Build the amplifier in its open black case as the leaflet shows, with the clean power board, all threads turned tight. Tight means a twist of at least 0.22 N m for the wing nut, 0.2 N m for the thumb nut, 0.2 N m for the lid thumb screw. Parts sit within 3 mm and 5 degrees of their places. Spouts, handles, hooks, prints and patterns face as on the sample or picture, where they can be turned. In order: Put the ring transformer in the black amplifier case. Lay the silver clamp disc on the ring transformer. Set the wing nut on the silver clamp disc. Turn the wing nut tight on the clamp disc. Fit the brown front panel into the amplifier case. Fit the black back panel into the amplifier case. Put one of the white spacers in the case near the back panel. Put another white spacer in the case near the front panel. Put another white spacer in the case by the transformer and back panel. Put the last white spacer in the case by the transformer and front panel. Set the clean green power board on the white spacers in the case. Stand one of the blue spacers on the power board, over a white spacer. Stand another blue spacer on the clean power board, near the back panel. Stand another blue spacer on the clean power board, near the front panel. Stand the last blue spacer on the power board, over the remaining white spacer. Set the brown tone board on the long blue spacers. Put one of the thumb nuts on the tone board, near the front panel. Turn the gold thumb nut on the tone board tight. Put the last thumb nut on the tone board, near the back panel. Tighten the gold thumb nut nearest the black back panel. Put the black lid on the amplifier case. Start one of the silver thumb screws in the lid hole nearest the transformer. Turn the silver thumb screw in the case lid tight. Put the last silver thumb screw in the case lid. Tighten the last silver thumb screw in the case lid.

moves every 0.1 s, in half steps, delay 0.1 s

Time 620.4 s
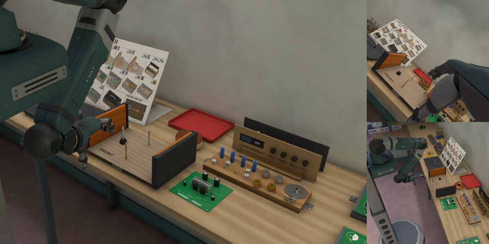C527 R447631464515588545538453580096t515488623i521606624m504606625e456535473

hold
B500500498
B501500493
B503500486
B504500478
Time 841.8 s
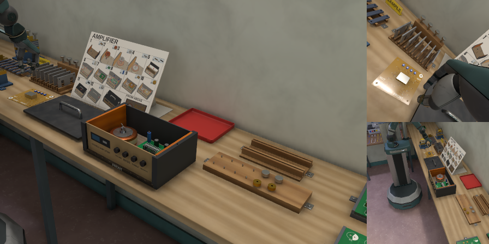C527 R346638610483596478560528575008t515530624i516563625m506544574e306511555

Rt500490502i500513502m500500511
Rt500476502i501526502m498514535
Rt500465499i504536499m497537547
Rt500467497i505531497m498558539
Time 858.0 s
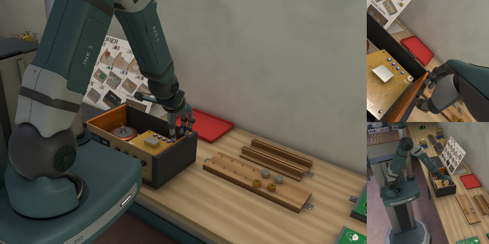C527 R498638500499600501550500587037t515521624i521573625m504572625e463513430

B511501571
B512501572
B512501569
B510501562
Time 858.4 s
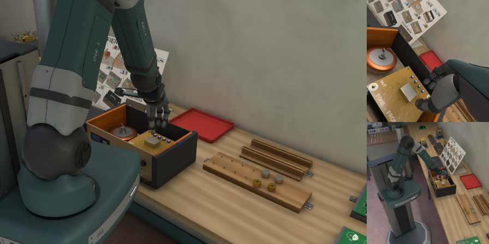C527 R480639511499600500530500595037t515521624i521573625m504572625e461513434

B508501552
B506500540
B504500524
R503500500 B502500510
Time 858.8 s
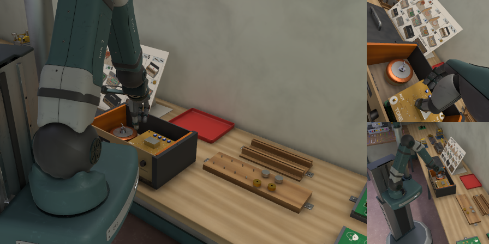C527 R468639515499600500518500598037t515521624i521573625m504572625e459513437

hold
hold
hold
Rt500498501i500502501m500499500
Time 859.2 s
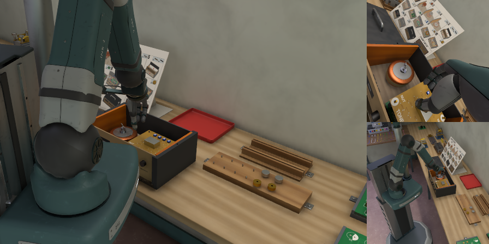C527 R468639515499600500518500598037t515521624i521573625m504572625e459513437

Rt499491502i498511502m501490494
Rt500479502i496521502m501478478
Rt500472499i495525499m502473459
Rt501475497i496522496m502483460
Rm501494475
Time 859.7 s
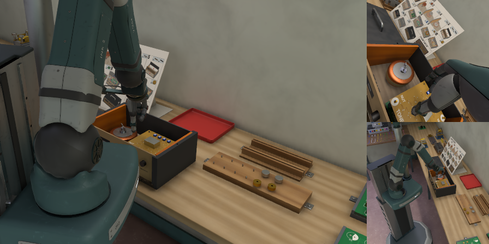C527 R468639515499600500518500598058t515498626i517596627m505547595e459513437

Rt500493498m500498490
Rm500499494
hold
Rt500501500i499499501
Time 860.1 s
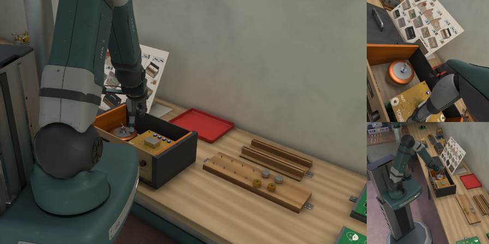C527 R468639515499600500518500598072t515488623i516605623m506544576e459513437

R510496496500502500500t500512501i499481502
R529490490499504499500t500513501
R557490479499510496500t500515501i500485501
R585494470499514496500t499513500i500490500
